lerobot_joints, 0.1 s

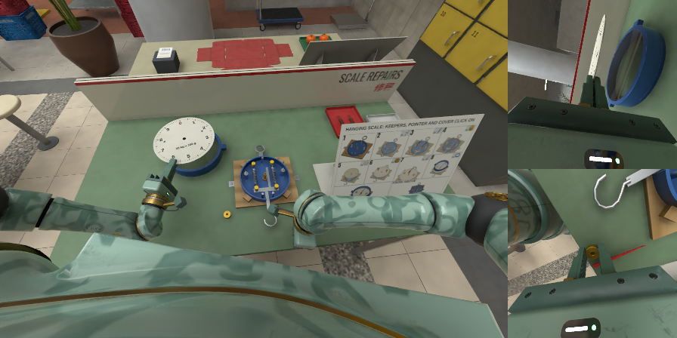R joints 57 31 -102 121 77 -98 33, 261 -93 52, 1 1 -100, 100 5 1, 22. L joints 40 61 -108 105 -40 -99 78, 403 329 122, 100 1 2, 2 -1 -100, 2. Torso joints 411. Base. Head 9 58. Camera 110 11 633, 52 9 -85, 16 -99 0
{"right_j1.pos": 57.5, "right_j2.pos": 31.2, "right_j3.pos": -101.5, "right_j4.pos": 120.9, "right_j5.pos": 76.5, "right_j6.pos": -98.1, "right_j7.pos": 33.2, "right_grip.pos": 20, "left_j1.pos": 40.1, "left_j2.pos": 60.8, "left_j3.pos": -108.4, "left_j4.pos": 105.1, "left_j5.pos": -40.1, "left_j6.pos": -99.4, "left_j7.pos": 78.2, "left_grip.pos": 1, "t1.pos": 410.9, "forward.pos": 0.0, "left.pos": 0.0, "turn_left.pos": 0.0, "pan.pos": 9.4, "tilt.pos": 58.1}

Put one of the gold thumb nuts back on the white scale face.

{"right_j1.pos": 61.9, "right_j2.pos": 31.7, "right_j3.pos": -97.9, "right_j4.pos": 119.9, "right_j5.pos": 84.4, "right_j6.pos": -99.8, "right_j7.pos": 41.2, "right_grip.pos": 0, "left_j1.pos": 39.9, "left_j2.pos": 60.6, "left_j3.pos": -108.3, "left_j4.pos": 104.9, "left_j5.pos": -40.3, "left_j6.pos": -99.7, "left_j7.pos": 78.4, "left_grip.pos": 0, "t1.pos": 411.0, "forward.pos": 0.1, "left.pos": 0.2, "turn_left.pos": 0.0, "pan.pos": 9.4, "tilt.pos": 58.0}
